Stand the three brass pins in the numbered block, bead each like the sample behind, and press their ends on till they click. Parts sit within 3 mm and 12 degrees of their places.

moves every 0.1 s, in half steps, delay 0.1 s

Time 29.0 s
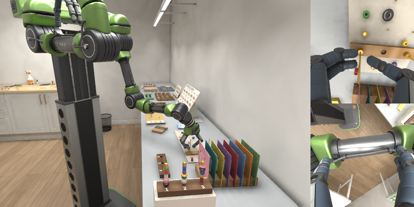C516 R416471433500600500579500438126t500425646i512574647m488574647e453496405 L550635476500600500600500507016t500517630i512484630m488484630e466576530

L497534500
L499534501
L499526501
L499518501
hold
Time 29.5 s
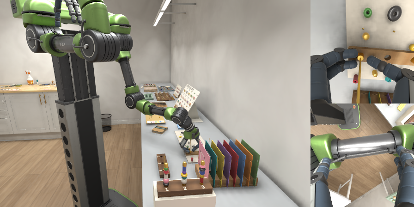C516 R416471433500600500579500438126t500425646i512574647m488574647e453496405 L550641476499600500600501507016t500517630i512484630m488484630e466576530

hold
hold
Lt500496500i500504500m500504500
Lt500495500i500505500m500505500
Lt500495500
Lt500495500i500505500m500505500
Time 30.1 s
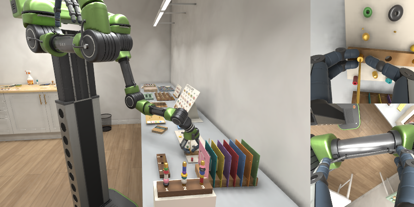C516 R416471433500600500579500438126t500425646i512574647m488574647e453496405 L550642476500600500600500507008t500512630i512488630m488488630e466576530

Lt500495500i500505500m500505500
Lt500495500i500505500m500505500
Lt500501500i500505500m500505500
Lt500499499i500501499m500501499
Lt500497498i500501498m500501498
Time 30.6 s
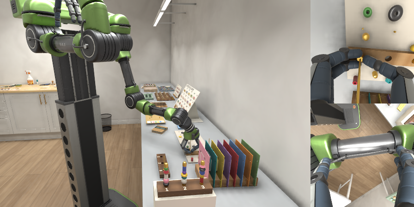C516 R415471433500600500579500438126t500425646i512574647m488574647e453496405 L550642476500600500600500507001t500510630i512492631m488492631e466576530

hold
Li500502499m500502499
hold
hold
L499482501
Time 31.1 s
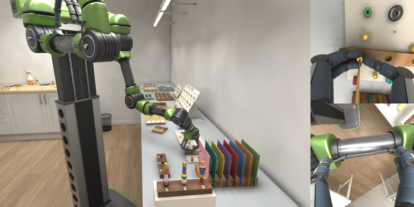C516 R416471433500600500579500438126t500425646i512574647m488574647e453496405 L550642476500600500600500507000t500509629i512491631m488492631e466576530

L499462501
L499438501
L499422501
L497400500
L494388497
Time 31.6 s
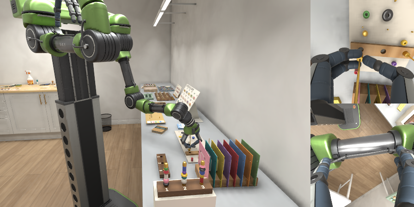C516 R416471433500600500579500438126t500425646i512574647m488574647e453496405 L550630476500600500600500507000t500509629i512492631m488492631e466576530

L474398484
L448424471
L418464453
L399496441
L391520436
